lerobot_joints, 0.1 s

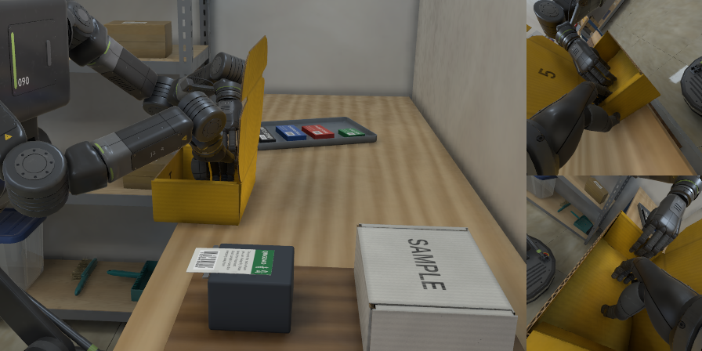R joints 56 19 -56 87 79 -79 -47, 448 12 837, 1 0 -100, -17 99 0, 59, tips 15 9 124, 21 82 125, 4 84 125, -13 86 121, -27 88 109. L joints 34 42 -26 109 78 -81 -43, 432 174 864, 11 -3 -99, -17 98 -5, 25, tips 15 -45 122, 21 -85 126, 4 -84 125, -13 -85 121, -28 -88 110. Torso joints 270. Base. Camera 890 -1153 1302, -25 91 -32, 96 27 1
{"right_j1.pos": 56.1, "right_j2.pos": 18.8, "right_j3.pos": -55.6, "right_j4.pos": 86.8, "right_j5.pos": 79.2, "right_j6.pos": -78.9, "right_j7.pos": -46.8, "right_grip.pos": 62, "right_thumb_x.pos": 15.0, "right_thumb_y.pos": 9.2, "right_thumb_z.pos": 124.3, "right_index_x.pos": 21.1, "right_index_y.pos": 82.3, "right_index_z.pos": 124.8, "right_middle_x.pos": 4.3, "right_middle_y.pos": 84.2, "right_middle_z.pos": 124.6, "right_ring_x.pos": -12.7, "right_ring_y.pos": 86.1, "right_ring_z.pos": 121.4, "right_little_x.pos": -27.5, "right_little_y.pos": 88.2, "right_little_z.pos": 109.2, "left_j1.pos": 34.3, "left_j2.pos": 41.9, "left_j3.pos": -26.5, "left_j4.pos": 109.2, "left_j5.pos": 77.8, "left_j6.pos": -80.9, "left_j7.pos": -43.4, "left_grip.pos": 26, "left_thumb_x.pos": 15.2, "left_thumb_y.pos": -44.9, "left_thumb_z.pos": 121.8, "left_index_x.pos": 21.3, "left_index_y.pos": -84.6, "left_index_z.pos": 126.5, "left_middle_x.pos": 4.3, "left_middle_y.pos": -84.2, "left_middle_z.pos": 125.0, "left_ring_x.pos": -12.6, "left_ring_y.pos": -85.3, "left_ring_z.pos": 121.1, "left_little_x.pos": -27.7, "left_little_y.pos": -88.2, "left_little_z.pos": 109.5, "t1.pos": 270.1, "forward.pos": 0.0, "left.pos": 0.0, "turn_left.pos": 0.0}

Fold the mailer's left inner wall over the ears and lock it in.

{"right_j1.pos": 55.1, "right_j2.pos": 19.0, "right_j3.pos": -55.9, "right_j4.pos": 86.3, "right_j5.pos": 79.0, "right_j6.pos": -78.2, "right_j7.pos": -47.5, "right_grip.pos": 63, "right_thumb_x.pos": 14.7, "right_thumb_y.pos": 9.4, "right_thumb_z.pos": 124.1, "right_index_x.pos": 21.1, "right_index_y.pos": 85.0, "right_index_z.pos": 125.0, "right_middle_x.pos": 4.3, "right_middle_y.pos": 84.7, "right_middle_z.pos": 125.0, "right_ring_x.pos": -12.7, "right_ring_y.pos": 86.2, "right_ring_z.pos": 121.4, "right_little_x.pos": -27.5, "right_little_y.pos": 88.1, "right_little_z.pos": 109.2, "left_j1.pos": 35.1, "left_j2.pos": 41.6, "left_j3.pos": -26.5, "left_j4.pos": 109.4, "left_j5.pos": 77.9, "left_j6.pos": -81.3, "left_j7.pos": -42.8, "left_grip.pos": 9, "left_thumb_x.pos": 17.2, "left_thumb_y.pos": -66.4, "left_thumb_z.pos": 110.8, "left_index_x.pos": 20.8, "left_index_y.pos": -75.1, "left_index_z.pos": 125.5, "left_middle_x.pos": 4.3, "left_middle_y.pos": -76.8, "left_middle_z.pos": 123.0, "left_ring_x.pos": -12.6, "left_ring_y.pos": -81.3, "left_ring_z.pos": 121.0, "left_little_x.pos": -27.7, "left_little_y.pos": -87.9, "left_little_z.pos": 109.6, "t1.pos": 269.7, "forward.pos": 0.0, "left.pos": 0.0, "turn_left.pos": 0.0}
